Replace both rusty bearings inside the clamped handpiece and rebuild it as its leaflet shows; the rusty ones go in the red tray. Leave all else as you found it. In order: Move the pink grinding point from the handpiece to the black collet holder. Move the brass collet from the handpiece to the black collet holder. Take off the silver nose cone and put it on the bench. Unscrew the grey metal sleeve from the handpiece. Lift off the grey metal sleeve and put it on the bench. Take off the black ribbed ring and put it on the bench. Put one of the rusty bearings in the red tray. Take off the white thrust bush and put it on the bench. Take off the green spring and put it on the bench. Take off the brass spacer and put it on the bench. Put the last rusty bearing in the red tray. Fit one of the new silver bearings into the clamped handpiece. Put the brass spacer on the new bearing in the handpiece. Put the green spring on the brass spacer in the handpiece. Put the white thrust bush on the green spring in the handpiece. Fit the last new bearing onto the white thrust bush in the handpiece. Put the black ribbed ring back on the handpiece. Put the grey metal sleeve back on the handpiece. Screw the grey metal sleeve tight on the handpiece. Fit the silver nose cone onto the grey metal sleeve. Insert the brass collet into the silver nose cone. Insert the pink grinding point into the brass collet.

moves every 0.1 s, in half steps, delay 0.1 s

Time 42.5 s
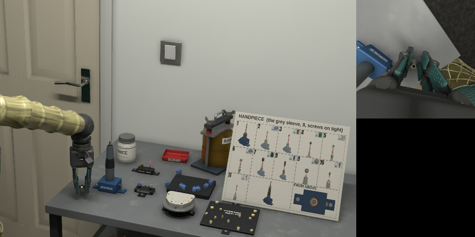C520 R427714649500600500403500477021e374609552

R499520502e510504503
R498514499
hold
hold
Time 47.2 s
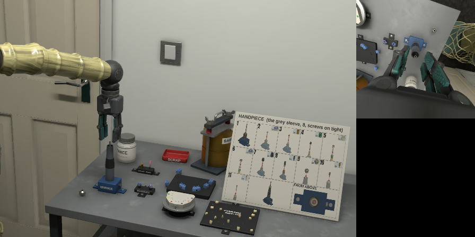C520 R449669668500600500405500530038e373583579

R499512502e506506496
R499526502e511510496
R502542501e514510498
R502550501e515510501
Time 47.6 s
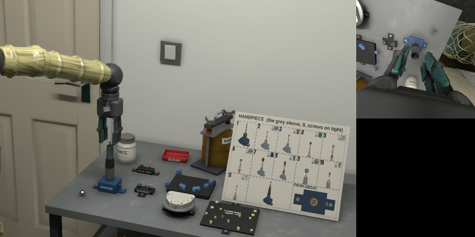C520 R449673668500600500405500530038e374585579

R499552502e517510502
R497548501e515510501
R500536500
R500522500
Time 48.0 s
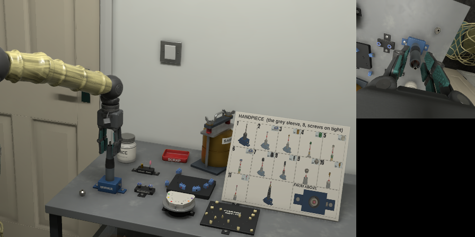C520 R449684668500600500405500530038e378587579

R499510502
hold
hold
R500498500500500500477
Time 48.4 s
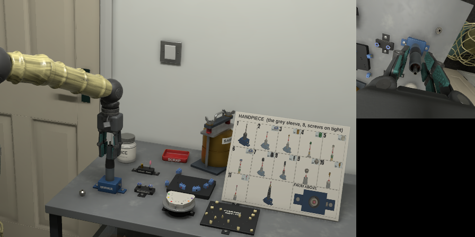C520 R449686668500600500405500530038e379587580

hold
hold
hold
hold
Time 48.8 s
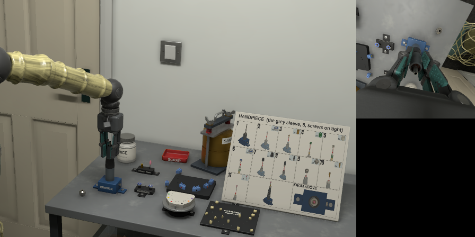C520 R450686668500600500405500530024e379587580

hold
R499500502500456500500e513524478
R499500502500412500500
R499500502502396501500e529554456
R499500502502392501500
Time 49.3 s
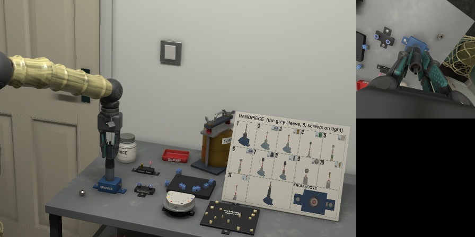C520 R449686668500600499400500500023e381591577

R499500502501392503500e528554462
R499500502501394503500
R499500502501394503500e523550471
R499500502502394501500
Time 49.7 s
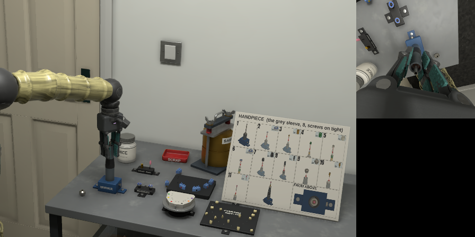C520 R449686668500600499430500429023e387601569

R499500502502394501500e520544478
R499500502499396502500e521542481
R499500502499394502500
R499500502500394500500e518536487
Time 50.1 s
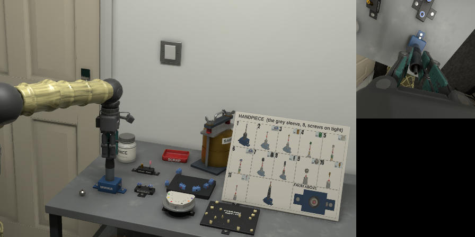C520 R449686668500600499501499400023e391611565

R499500502502394501500
R499500502501394503500e517536488
R499500502499394502500
R499500502500394500500e514534489
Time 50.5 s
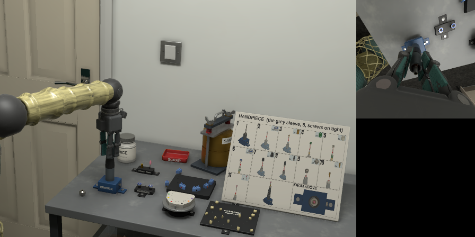C520 R449686668500600499571499430023e394618562

R499500502502394501500
R499500502501394503500e513530493
R499500502499394502500
R499500502500396500500e513530493
